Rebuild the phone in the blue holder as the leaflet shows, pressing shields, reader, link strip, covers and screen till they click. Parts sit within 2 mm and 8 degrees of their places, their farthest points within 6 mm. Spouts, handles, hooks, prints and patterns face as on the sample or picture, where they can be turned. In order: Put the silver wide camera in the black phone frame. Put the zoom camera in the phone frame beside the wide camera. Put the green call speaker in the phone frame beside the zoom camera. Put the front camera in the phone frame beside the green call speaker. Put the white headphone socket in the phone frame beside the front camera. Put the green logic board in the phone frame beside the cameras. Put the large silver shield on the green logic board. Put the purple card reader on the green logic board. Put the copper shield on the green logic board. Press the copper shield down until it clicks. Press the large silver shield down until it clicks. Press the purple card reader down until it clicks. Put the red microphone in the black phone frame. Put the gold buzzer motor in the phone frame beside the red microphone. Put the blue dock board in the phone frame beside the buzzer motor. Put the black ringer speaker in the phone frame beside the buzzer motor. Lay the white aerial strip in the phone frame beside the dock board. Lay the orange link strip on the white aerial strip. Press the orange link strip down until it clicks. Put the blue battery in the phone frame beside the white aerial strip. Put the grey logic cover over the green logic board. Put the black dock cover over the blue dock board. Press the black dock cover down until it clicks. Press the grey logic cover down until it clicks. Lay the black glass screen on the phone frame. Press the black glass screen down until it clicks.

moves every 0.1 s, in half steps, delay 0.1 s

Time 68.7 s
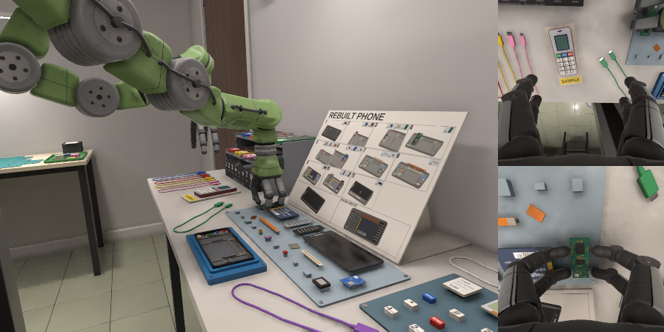C511 R510572468500600500464500593029t518477631i518522630m482522631r482477631e466489408 L464531498500600500536500407126t518574647i518426647m482426647r482574647e404492455

Rm500495500
Rt500504500i500495500m500495500r500505500
Rt500498500i500499500m500499500r500505500
R499500496t500498499m500499499r500501499
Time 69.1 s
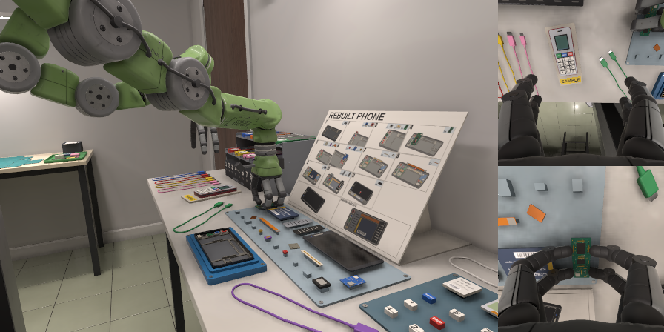C511 R510572468500600500464500593021t518482631i518519631m482519631r482482631e466489408 L464531498500600500536500407126t518574647i518426647m482426647r482574647e404492455

Rt500500498i500496498m500496498r500504498
Rr500503498
hold
hold
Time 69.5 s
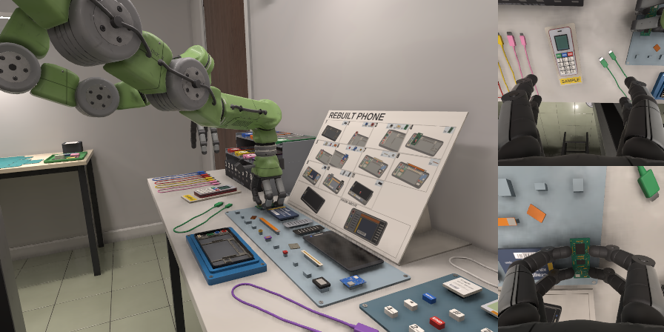C511 R510573468500600500464500593021t518481630i518518631m482518631r482482631e466490408 L464531498500600500536500407126t518574647i518426647m482426647r482574647e404492455

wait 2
R498488498
R497480495
R489482482
R480488462
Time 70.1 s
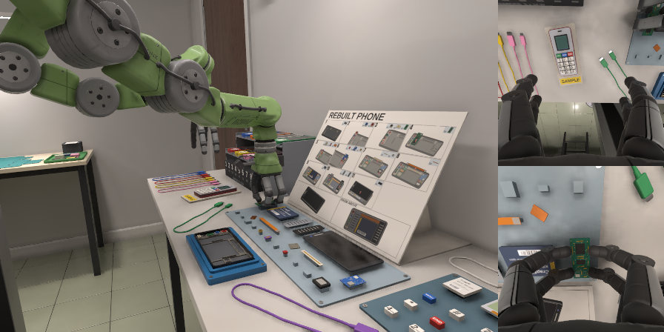C511 R509570467500600500464500593021t518481630i518518631m482518631r482482631e464493405 L464531498500600500536500407126t518574647i518426647m482426647r482574647e404492455

R467486442
R457486426
R451488415
R451490413
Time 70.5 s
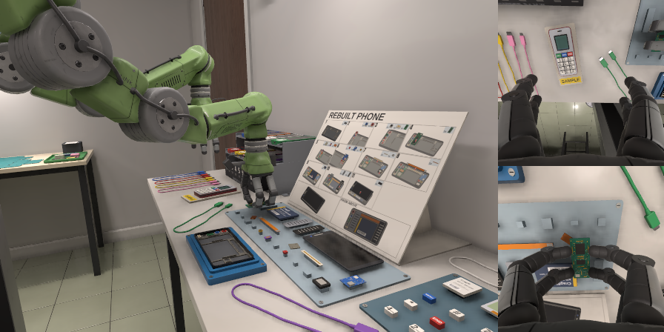C511 R502567455500600501464500593021t518481630i518518631m482518631r482482631e457503395 L464531498500600500536500407126t518574647i518426647m482426647r482574647e404492455

R451494413
R449496413498502500500
R449496413
R451498415
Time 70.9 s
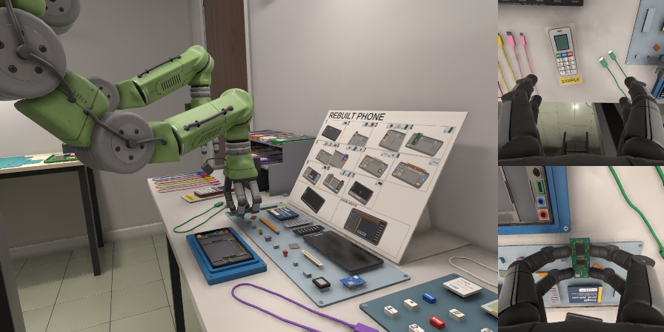C511 R492566436501600501465500594021t518481630i518518631m482518631r482482631e445512377 L464531498500600500536500407126t518574647i518426647m482426647r482574647e404492455

R456500422
R459502428
R465506440
R474508451
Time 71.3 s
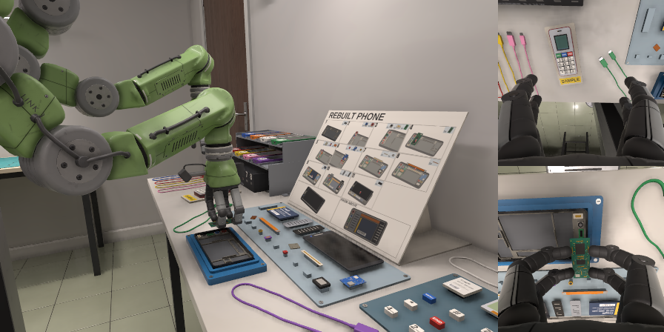C511 R482566420501600501465500594021t518481630i518518631m482518631r482482631e434516363 L464531498500600500536500407126t518574647i518426647m482426647r482574647e405492455

R479508466
R485508477
R492512487e491494490 Le500502500
R497514493
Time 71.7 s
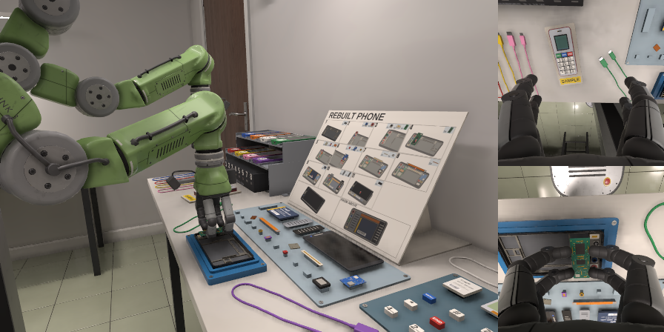C511 R479568413501600500465500594021t518481630i518518631m482518631r482482631e428516356 L464531498500600500536500407126t518574647i518426647m482426647r482574647e405492455

R498510498500502500500
R498506500
R498504500
hold
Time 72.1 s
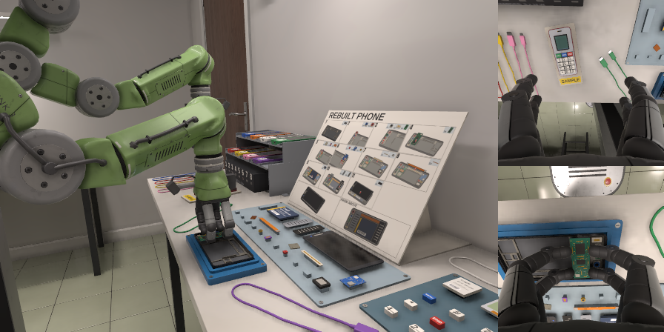C511 R478570413501600500465500594021t518481630i518518631m482518631r482482631e428516355 L464531498500600500536500407126t518574647i518426647m482426647r482574647e405492455

hold
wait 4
R500498500498500500500
hold
R498498500498500500500
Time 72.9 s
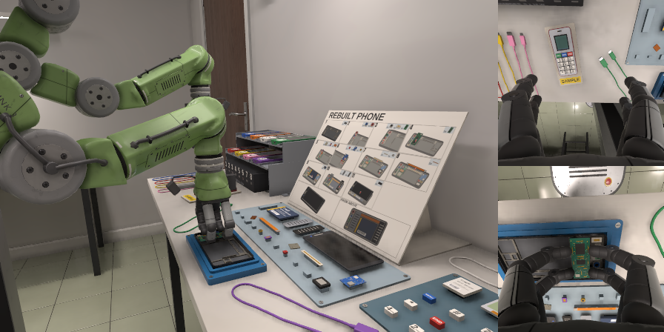C511 R479570413501600499465501594021t518481630i518518631m482518631r482482631e428516356 L464531498500600500536500407126t518574647i518426647m482426647r482574647e405492455

R498500498
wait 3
Ri500499499m500498499r500502499
Rt500499500i500499500m500499500r500501500
Ri500501500m500501500r500499500
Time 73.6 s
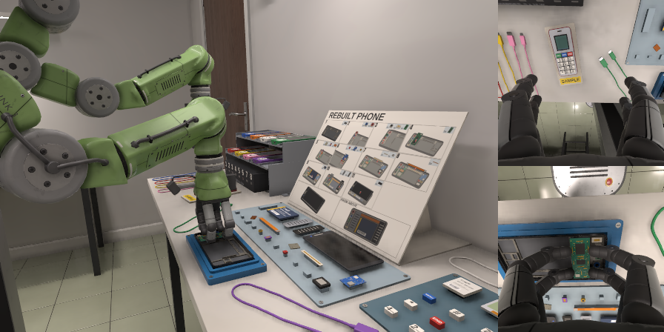C511 R479570413501600498465502594021t518481630i518518630m482518631r482482631e428516356 L464531498500600500536500407126t518574647i518426647m482426647r482574647e405492455

Rt500498500i500502500m500502500r500498500
Rt500497500i500503500m500503500r500497500
Rt500498500i500504500m500503500r500496500
hold
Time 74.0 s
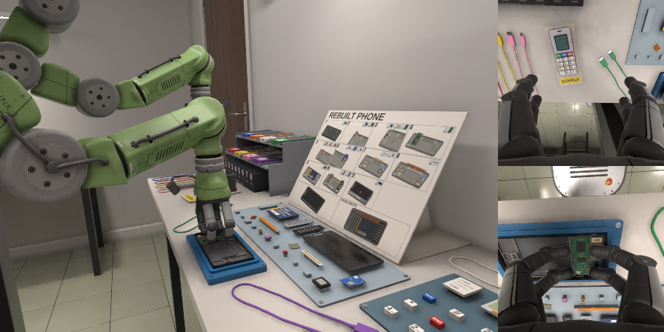C511 R479570413501600498465502594026t518478630i518520631m482520631r482480631e428516356 L464531498500600500536500407126t518574647i518426647m482426647r482574647e405492455

hold
hold
hold
R498490500e502510502
R498482498500498500500
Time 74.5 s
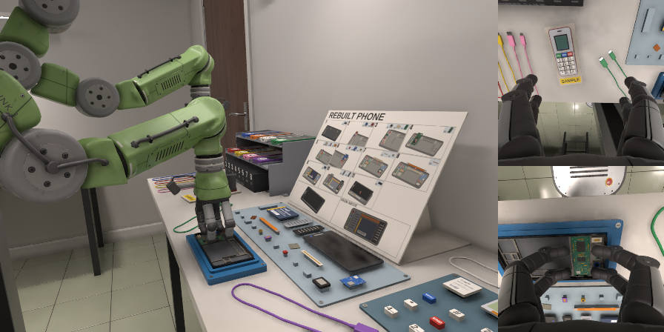C511 R478569413501600499466502594028t518478630i518522631m482522631r482478631e428517356 L464531498500600500536500407126t518574647i518426647m482426647r482574647e405492455

R503484496500488500500
R509492493500476502500t500502501m500499500r500501500
R511496492497468504500t500502500i500498500r500502500
R516496490497466504500
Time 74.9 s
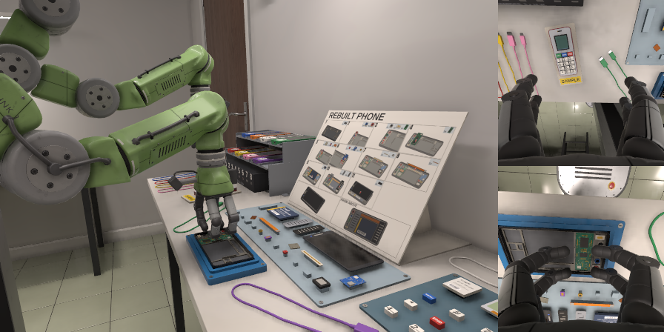C511 R480567412500600498454501589028t518478631i518522631m482521631r482478631e429516356 L464531498500600500536500407126t518574647i518426647m482426647r482574647e405492455

R518496491497466504500
R520496491498466502500
R520496491498464502500
R520496491497464504500
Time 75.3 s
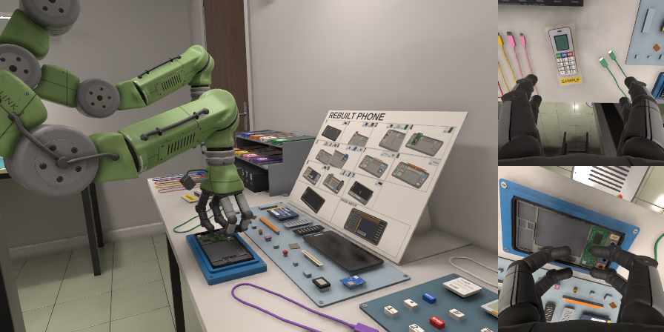C511 R485567410498600496430502571025t518480630i518520631m482521631r482479631e432514359 L464531498500600500536500407126t518574647i518426647m482426647r482574647e405492455

R520496491498466502500
R520496491498466502500
R522496491498464502500
R522496491496464501500
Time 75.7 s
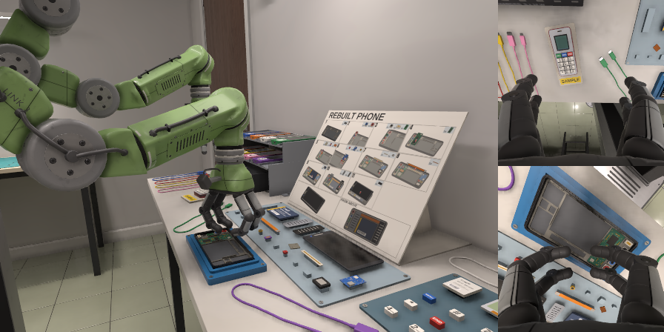C511 R489566408497600494415501553025t518480630i518520631m482521631r482479631e434513360 L464531498500600500536500407126t518574647i518426647m482426647r482574647e405492455

R519498493496464501500
R519498493496466501500
R521496493498466500500
R521496493498464500500
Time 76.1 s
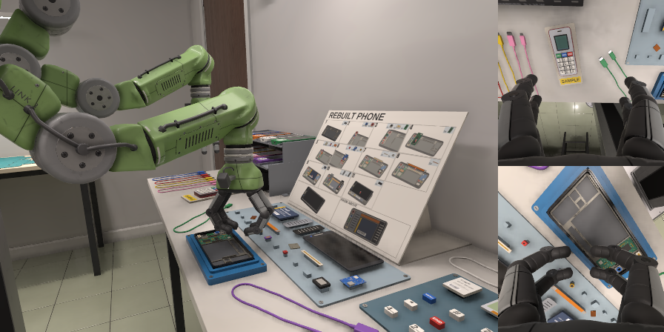C511 R494565407499599490403501525025t518480630i518520631m482521631r482479631e437511363 L464531498500600500536500407126t518574647i518426647m482426647r482574647e405492455

R519498493496464501500
R521498493496466499500
R521498495496466499500
R519498495496464499500
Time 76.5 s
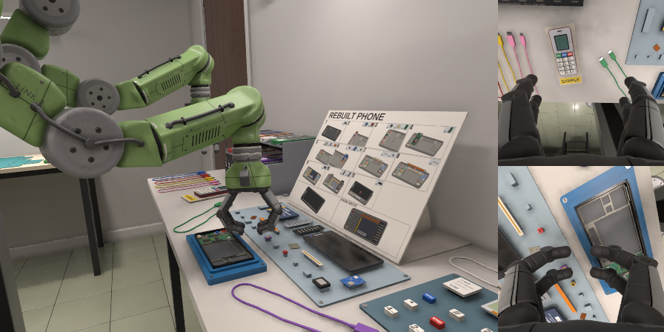C511 R499565406501599487400501498025t518480630i518520631m482521631r482479631e440509364 L464531498500600500536500407126t518574647i518426647m482426647r482574647e405492455

R521498495496464499500
R521500495496466499500
R519500495496466497500
R519500495496464497500
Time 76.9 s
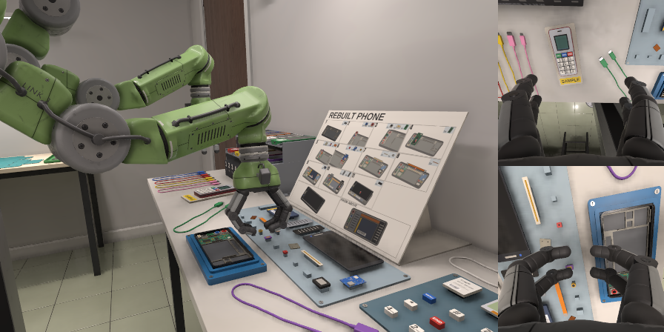C511 R504565405504599485403500474025t518480630i518520631m482521631r482479631e441509365 L464531498500600500536500407126t518574647i518426647m482426647r482574647e405492455

R521498497496464499500
R521498497496466497500
R519500497498466498500
R517502497498466498500
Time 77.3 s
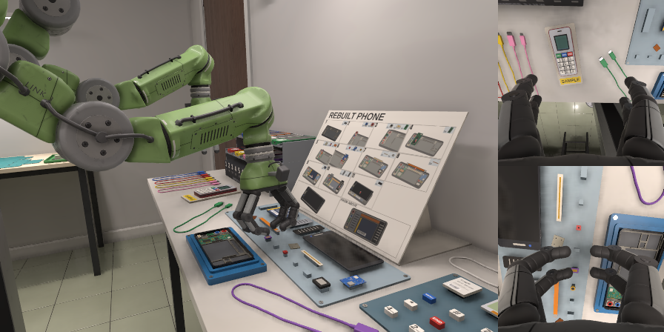C511 R509566404510598484416500446025t518480630i518520631m482521631r482479631e442508366 L464531498500600500536500407126t518574647i518426647m482426647r482574647e405492455

R518500499496464497500
R518500499496464497500
R518500499499466496500
R519502497499466496500
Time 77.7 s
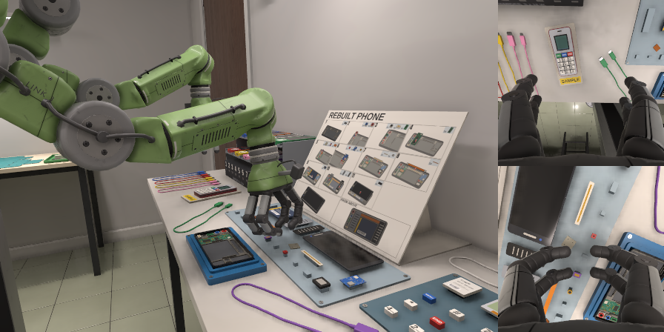C511 R513566404515598485431500428025t518480630i518520631m482521631r482479631e443508366 L464531498500600500536500407126t518574647i518426647m482426647r482574647e405492455

R519502497497464495500
R518502499498464498500
R516502499498464498500
R516502499499466496500
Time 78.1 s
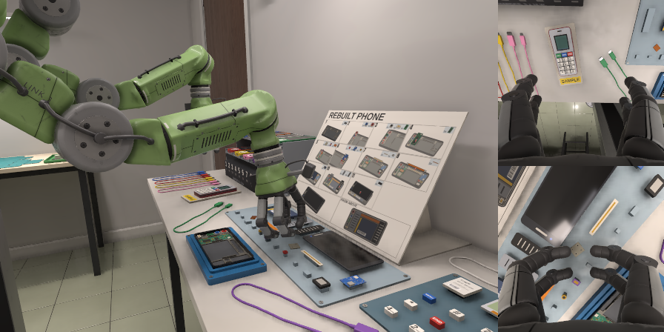C511 R518567404522597489456500410025t518480630i518520631m482521631r482479631e442508365 L464531498500600500536500407126t518574647i518426647m482426647r482574647e405492455

R516502499499466496500
R516502499499464496500
R514502498499464496500
R512502500501466496500
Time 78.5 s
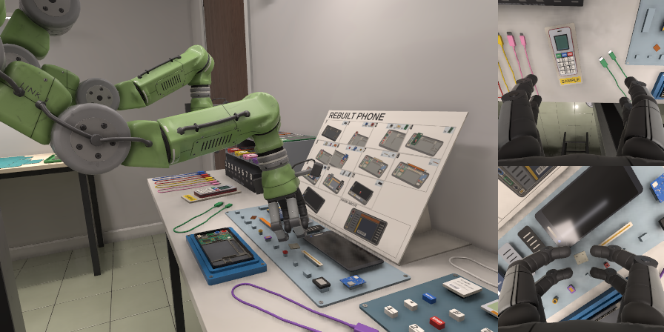C511 R522567404527596494482499402025t518480630i518520631m482521631r482479631e442509364 L464531498500600500536500407126t518574647i518426647m482426647r482574647e405492455

R510502502501466494500
R506502499501466494500
R504502499501470496500
R504500501500478498500
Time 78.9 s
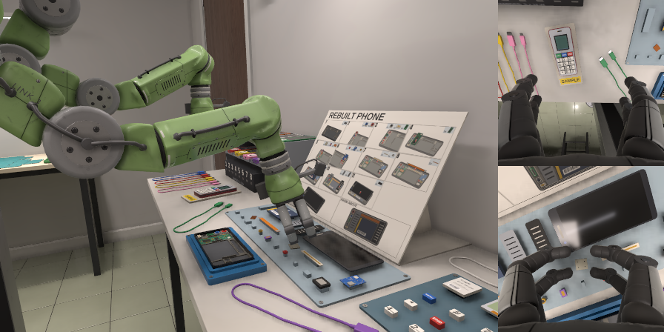C511 R524568405530595501504500400025t518480630i518520631m482521631r482479631e440509362 L464531498500600500536500407126t518574647i518426647m482426647r482574647e405492455

R500500500500488498500
Re500492500
R498500500500500500500
hold
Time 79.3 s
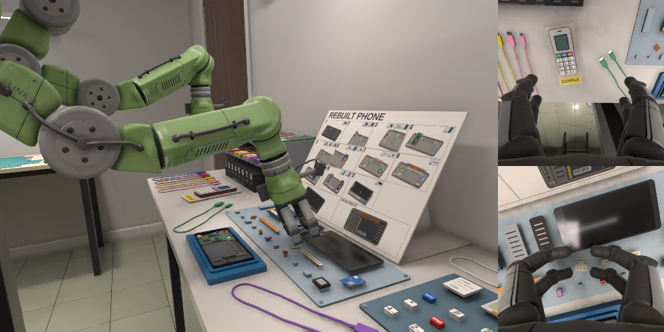C511 R524568405531595504512500401025t518480630i518520631m482521631r482479631e440509362 L464531498500600500536500407126t518574647i518426647m482426647r482574647e405492455

hold
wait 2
R498508498
R498518498
R498518498
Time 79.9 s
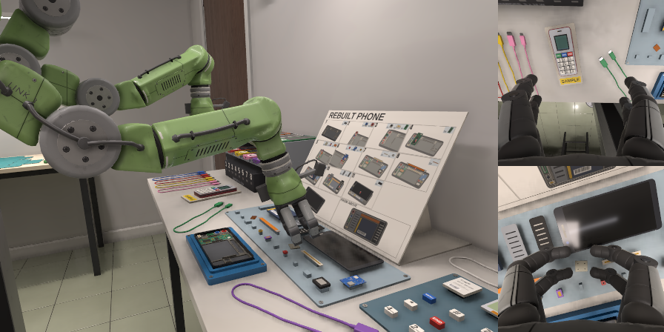C511 R524570405530595503512500401025t518480630i518520631m482521631r482479631e440510362 L464531498500600500536500407126t518574647i518426647m482426647r482574647e405492455

R500512500
R498508500
hold
hold
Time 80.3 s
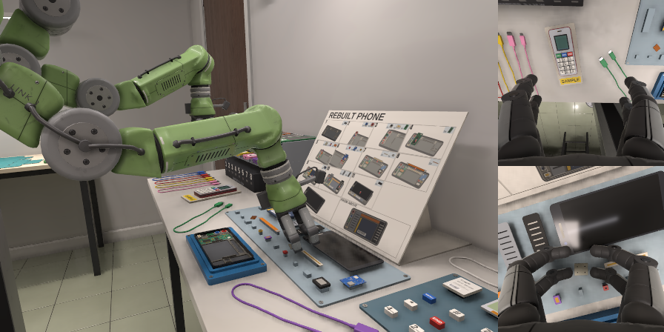C511 R524572405530595503512500401025t518480630i518520631m482521631r482479631e440510362 L464531498500600500536500407126t518574647i518426647m482426647r482574647e405492455

Rt500502500i500497500m500497500r500503500
Rt500504500i500495500m500495500r500505500
Ri500495500m500495500r500505500
Rt500504500i500495500m500495500r500505500
Rt500503500m500496500
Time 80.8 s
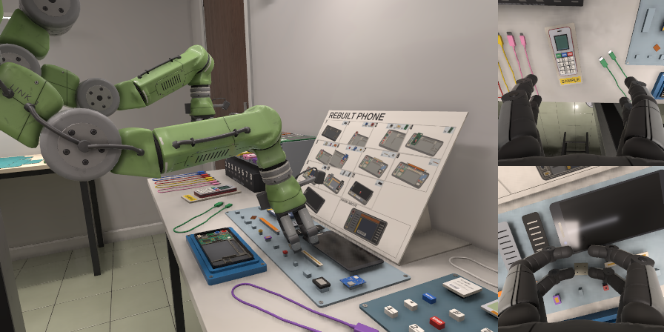C511 R524572405530595503512500401018t518483630i518516631m482517631r482483631e440510362 L464531498500600500536500407126t518574647i518426647m482426647r482574647e405492455

Rt500503500m500499500r500501500
Rt500499499i500499499m500497498r500503498
Rt500500499i500496498m500494497r500506497
Rt500502498i500493496m500491495r500509495
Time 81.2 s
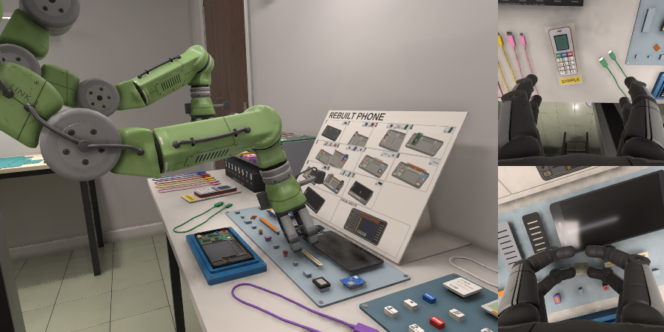C511 R524572405530595503512500401012t518485630i518513630m482516631r482484631e440510362 L464531498500600500536500407126t518574647i518426647m482426647r482574647e405492455

Rt500503498m500490495r500510495
hold
hold
R500484498
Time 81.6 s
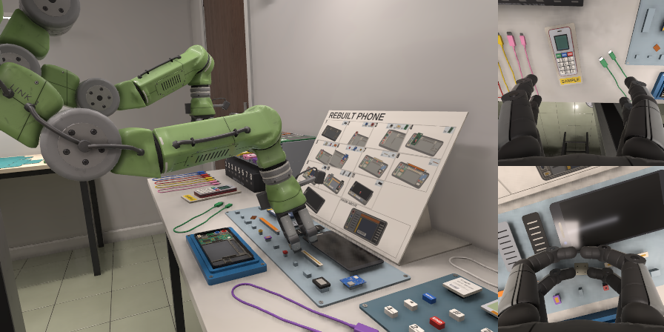C511 R524572405530595503512500401003t518488628i518507627m482516631r482484631e440510362 L464531498500600500536500407126t518574647i518426647m482426647r482574647e405492455

R498470500500502500500
R488474500500514500500
R478486498498524500500
R465492500498532502500
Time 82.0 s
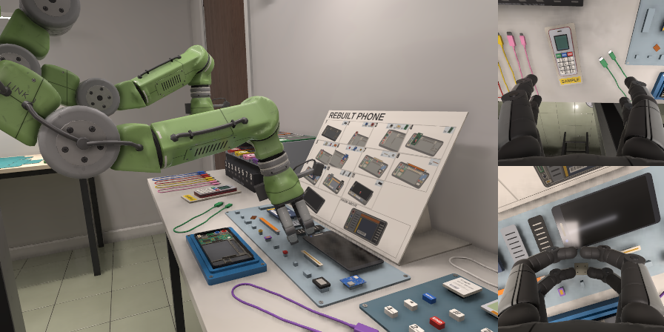C511 R522568405531595500502499400003t518488628i518507627m482516631r482484631e439509362 L464531498500600500536500407126t518574647i518426647m482426647r482574647e405492455

R455490501497536504500
R449490502495536503500
R447492503496536501500
R447494503498536502500
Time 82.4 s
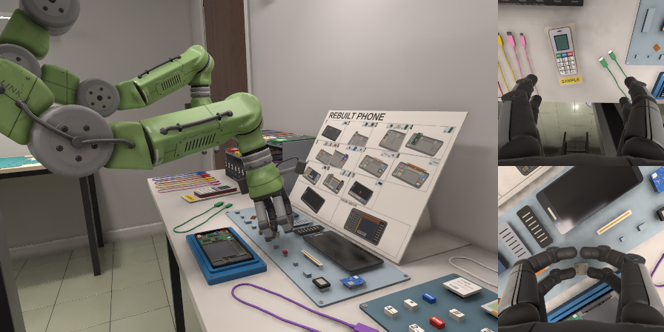C511 R512566405528595490475497403003t518488628i518507627m482516631r482484631e436509361 L464531498500600500536500407126t518574647i518426647m482426647r482574647e405492455

R447494503499536504500
R445496501497536506500
R445496503497536504500
R445498503499536504500
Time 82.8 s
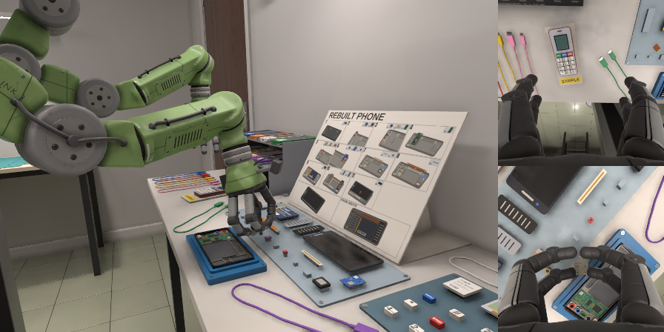C511 R500565406522596482450495414003t518488628i518507627m482516631r482484631e433508361 L464531498500600500536500407126t518574647i518426647m482426647r482574647e405492455

R445498503499536504500
R445498503499536504500
R445500503499538506500
R449502502499538506500
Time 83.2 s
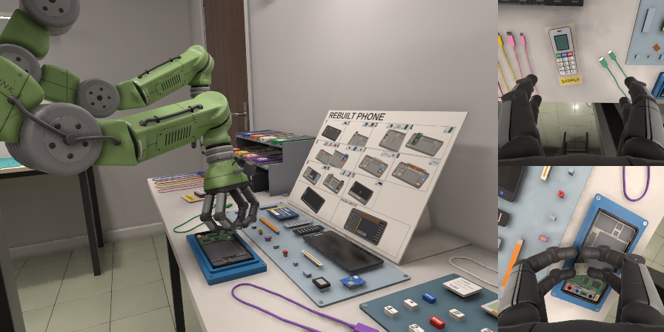C511 R487565407513596476428493431003t518488628i518507627m482516631r482484631e432508361 L464531498500600500536500407126t518574647i518426647m482426647r482574647e405492455

R455502501499536504500
R460502500499536504500
R468502499499534504500
R476504500501530504500
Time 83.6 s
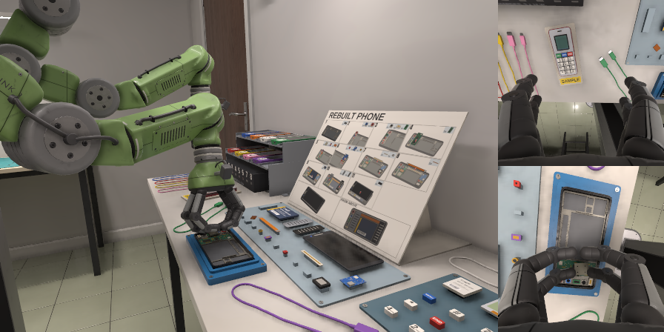C511 R478565407504596473412491454003t518488628i518507627m482516631r482484631e431508361 L464531498500600500536500407126t518574647i518426647m482426647r482574647e405492455

R482506501501524504500
R490510498500512502500
R496512497
R498510500
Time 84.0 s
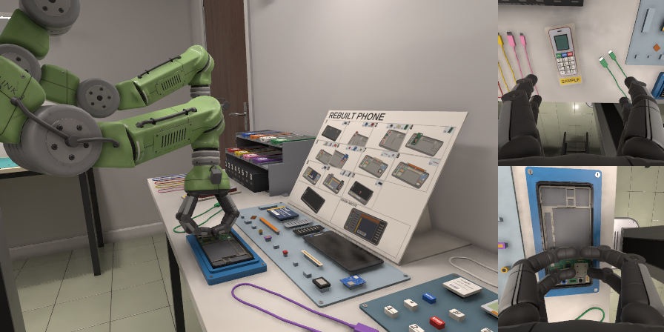C511 R476567407500596473407489464003t518488628i518507627m482516631r482484631e431509361 L464531498500600500536500407126t518574647i518426647m482426647r482574647e405492455

R498506500
R500504498
hold
hold
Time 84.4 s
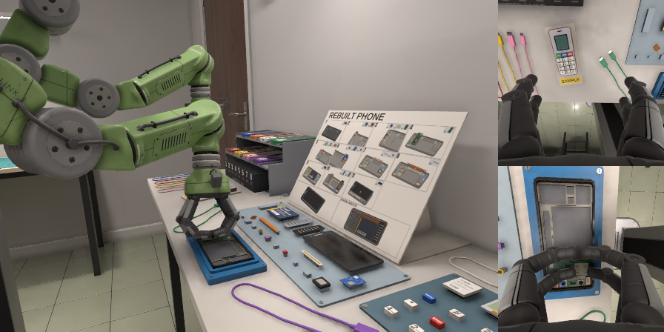C511 R476569407500596473408489463003t518488628i518507627m482516631r482484631e432509361 L464531498500600500536500407126t518574647i518426647m482426647r482574647e405492455

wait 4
Rt500499501i500501501m500491496r500509496
Rt500497501i500506502m500496497r500504497
Rt500494502i500511503m500501499r500498499
Rt500494502i500512503m500503499r500496499
Rm500504500r500496500
hold
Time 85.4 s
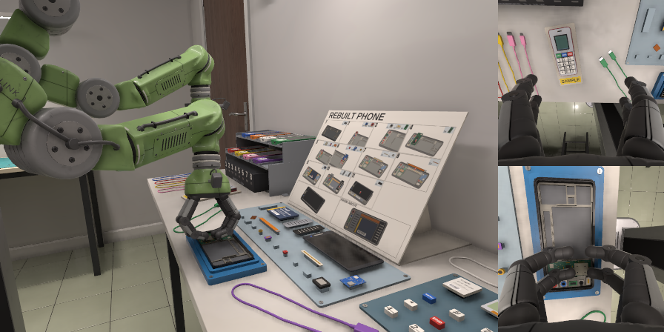C511 R476569407500596473408489463019t518482630i518517630m482517630r482482630e431509361 L464531498500600500536500407126t518574647i518426647m482426647r482574647e405492455

hold
hold
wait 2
R498490500
R498480500500502500500
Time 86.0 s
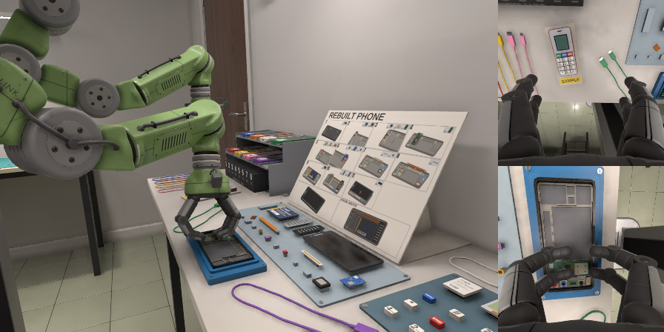C511 R476569407500596473408489463023t518481630i518519630m482520630r482480630e431509361 L464531498500600500536500407126t518574647i518426647m482426647r482574647e405492455

R502484498502512500500
R509492497502524498500t500504500i500498500m500497500r500503500
R514496498502532498500t500505500i500496500m500495500r500505500
R520496499502536498500i500495500
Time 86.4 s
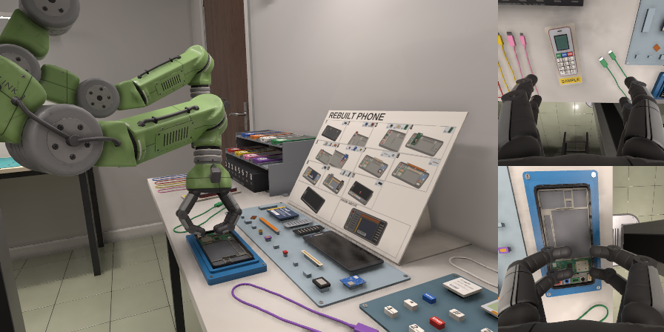C511 R477566407497597475404490475020t518483630i518519630m482519630r482481630e433509362 L464531498500600500536500407126t518574647i518426647m482426647r482574647e405492455

R523496498502536498500t500500499i500499500m500499500r500501500
R522496500502536498500t500502499i500496498m500496498r500504498
R522498500501536496500t500498500i500499500m500499500r500501500
R522498500501536496500t500501500i500496499m500496499r500504499
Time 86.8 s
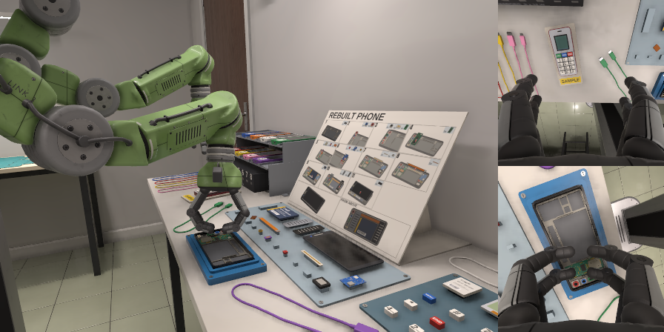C511 R482565407491597478400492502013t518486630i518515629m482515630r482485630e436509364 L464531498500600500536500407126t518574647i518426647m482426647r482574647e405492455

R524498500502536498500t500500501i500500501m500500501r500500501
R524500500500536498500t500501500i500499500m500498500r500502500
R524500502501536496500t500500501i500501501m500501501r500499501
R524500502501536496500
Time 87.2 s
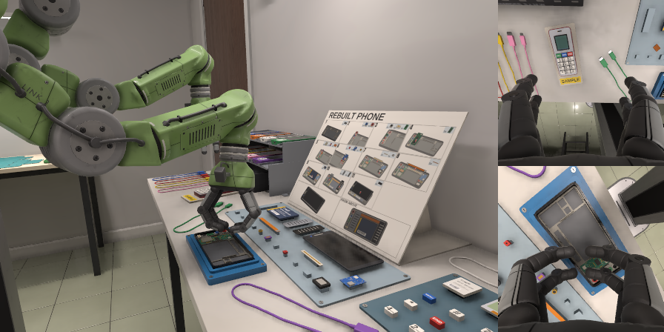C511 R488565408487597481405493530012t518486630i518513630m482513630r482487630e440510367 L464531498500600500536500407126t518574647i518426647m482426647r482574647e405492455

R524500502501536496500
R524500502501536496500
R524502502501534496500
R524504504501536496500
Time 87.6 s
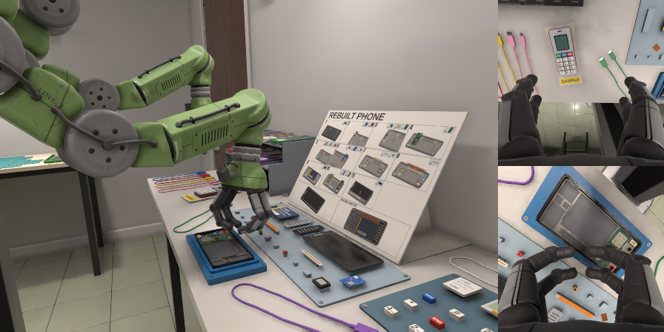C511 R493566409485598485416496555013t518485631i518514630m482514631r482486630e444511368 L464531498500600500536500407126t518574647i518426647m482426647r482574647e405492455

R524504504501536496500
R524504504501536496500
R522504504500536498500
R520504503498536498500
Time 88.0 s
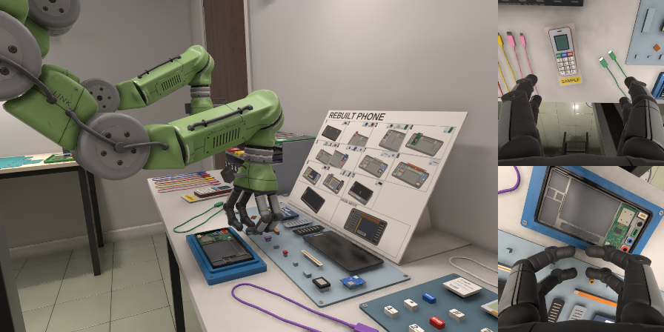C511 R499567410484598490434497575013t518485631i518514630m482514631r482486630e448512370 L464531498500600500536500407126t518574647i518426647m482426647r482574647e405492455

R515504505499534496500
R512504504501534496500
R508504503501530496500
R506504501498524498500
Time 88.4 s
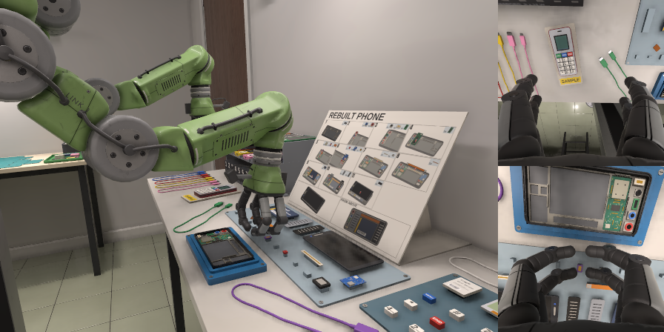C511 R502568411484598493456499590013t518485631i518514630m482514631r482486630e450514370 L464531498500600500536500407126t518574647i518426647m482426647r482574647e405492455

R502502500
hold
hold
hold
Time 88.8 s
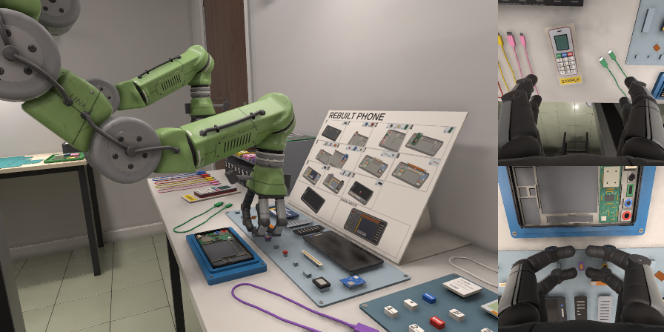C511 R503569411484598494463500593013t518485631i518514630m482514631r482486630e450514371 L464531498500600500536500407126t518574647i518426647m482426647r482574647e405492455

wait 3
R498504498
R498510498
R498510500
R500508500
